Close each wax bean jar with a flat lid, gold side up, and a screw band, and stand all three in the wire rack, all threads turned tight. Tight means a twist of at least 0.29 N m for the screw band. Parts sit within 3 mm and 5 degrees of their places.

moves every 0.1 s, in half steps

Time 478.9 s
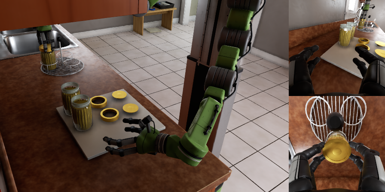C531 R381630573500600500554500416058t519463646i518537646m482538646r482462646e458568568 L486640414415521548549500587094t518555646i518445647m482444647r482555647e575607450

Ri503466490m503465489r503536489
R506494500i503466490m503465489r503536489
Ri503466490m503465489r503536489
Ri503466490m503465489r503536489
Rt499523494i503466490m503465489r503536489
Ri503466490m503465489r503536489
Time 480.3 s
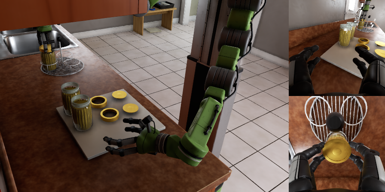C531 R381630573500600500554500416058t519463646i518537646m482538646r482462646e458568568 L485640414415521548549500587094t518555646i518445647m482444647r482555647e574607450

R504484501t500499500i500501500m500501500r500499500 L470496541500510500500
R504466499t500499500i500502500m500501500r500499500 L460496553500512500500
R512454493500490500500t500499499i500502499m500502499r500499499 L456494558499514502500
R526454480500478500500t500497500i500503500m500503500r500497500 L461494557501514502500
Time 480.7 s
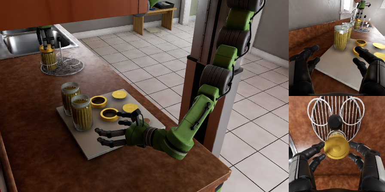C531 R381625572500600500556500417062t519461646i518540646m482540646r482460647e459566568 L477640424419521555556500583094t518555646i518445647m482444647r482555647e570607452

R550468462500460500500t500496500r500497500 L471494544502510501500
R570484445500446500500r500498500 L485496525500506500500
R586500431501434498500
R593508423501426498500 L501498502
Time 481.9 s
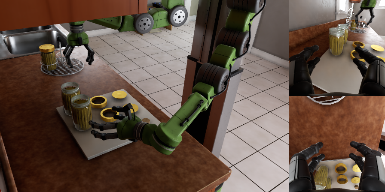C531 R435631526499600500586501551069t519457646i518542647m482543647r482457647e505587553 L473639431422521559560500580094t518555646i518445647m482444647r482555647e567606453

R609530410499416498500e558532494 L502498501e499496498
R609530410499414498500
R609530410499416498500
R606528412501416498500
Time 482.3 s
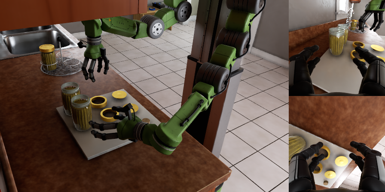C531 R457636508500600500543500591069t519457646i518542647m482543647r482457647e517592553 L473639431422521559560500580094t518555646i518445647m482444647r482555647e567605453

R606528414501416498500
R604528413499418498500
R601528416499420498500
R598526420499424498500
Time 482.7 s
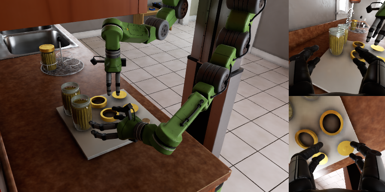C531 R477642490500600501486499599069t519457646i518542647m482543647r482457647e522594551 L473639430422521559560500580094t518555646i518445647m482444647r482555647e567605452

R589524428497430497500
R579520435496438499500
R557516454498456499500
R534508474498476499500
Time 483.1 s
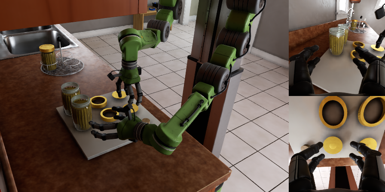C531 R493646476499600501446499584069t519457646i518542647m482543647r482457647e524594546 L473639430422521559560500580094t518555646i518445647m482444647r482555647e567605453

R515504492498490499500
hold
hold
hold
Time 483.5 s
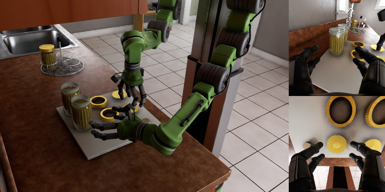C531 R495647475500600501443499582069t519457646i518542647m482543647r482457647e524595546 L473639430422521559560500580094t518555646i518445647m482444647r482555647e567605453

hold
R499498502
R497500503 L499498504
hold
hold
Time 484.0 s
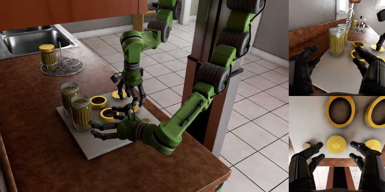C531 R494647475500600501443499582069t519457646i518542647m482543647r482457647e524595546 L473639431422521559560500580094t518555646i518445647m482444647r482555647e567605453

hold
R500510500
R501524498
R501532498
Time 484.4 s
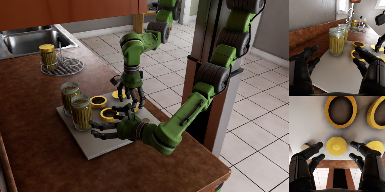C531 R494650475500600501443499582069t519457646i518542647m482543647r482457647e524596545 L473639431422521559560500580094t518555646i518445647m482444647r482555647e567606453

R500528500
R499516502
R501506502
hold
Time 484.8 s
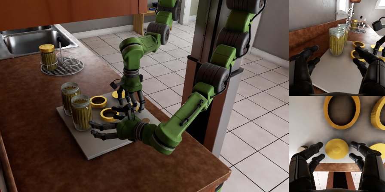C531 R494653475500600501443499582069t519457646i518542647m482543647r482457647e524598545 L473639431422521559560500580094t518555646i518445647m482444647r482555647e567606453

hold
Rt500503501i500497500m500497500r500503500
Rt500509501i500492500m500492500r500508500
Rt500512500i500488500m500488500r500512500
Rt500511500i500488500m500488500r500512500
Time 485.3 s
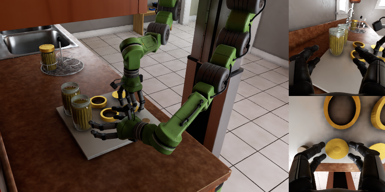C531 R494653475500600501443499582055t519465647i518536647m482537647r482463647e524598546 L473639431422521559560500580094t518555646i518445647m482444647r482555647e567606453

Rt500503499i500494499m500494499r500506499
Rt500505498i500492498m500492498r500508498
R501500502t500507498i500490498m500490498r500510498
R501490502t500508499i500490498m500490498r500510498
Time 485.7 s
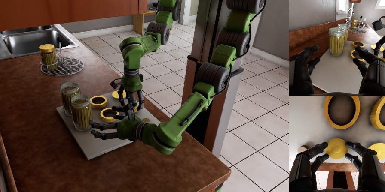C531 R494653475500600500443499582042t519472645i518530646m482530646r482469646e524598545 L473639431422521559560500580094t518555646i518445647m482444647r482555647e567605453

R498476501500498500500i500489498m500489498r500512498
R484460498500492500500t500507499i500488498m500488498r500513498
R467448491500482500500i500487497m500487497r500515497
R446434485500472500500t499509498i500486497m500486497r500516496
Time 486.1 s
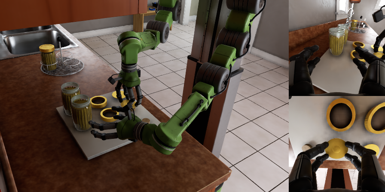C531 R491646474500600500438499578040t519472646i518529646m482529646r482469647e522594543 L473639431422521559560500580094t518555646i518445647m482444647r482555647e567605453

R429422478500466500500t499508498
R416416474500460500500t499507498i500488497m500488497r500514497
R409418470500456500500i500489497m500489497r500513497
R407424467500454500500t500506499i500490498m500490498
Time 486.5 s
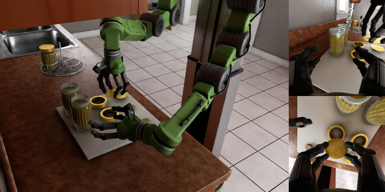C531 R474630468500600501419500558040t519472646i518528646m482529646r482469647e513582533 L473639431422521559560500580094t518555646i518445647m482444647r482555647e567606453

R407432467500456500500i500491498r500512498
R412452466499460502500t500505499m500491498
R418470466498466501500r500511498
R445488476498478501500t499504499i500492498m500492498r500510498
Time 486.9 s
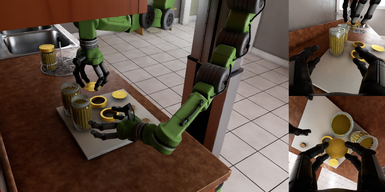C531 R456620461501600501406500533040t519472646i518529646m482529646r482469647e500570522 L473639431422521559560500580094t518555646i518445647m482444647r482555647e567606453

R472496488498488501500i500493499m500493499r500509498
R492502498t499503499i500494499r500508498
Rm500494499
Rt500503499
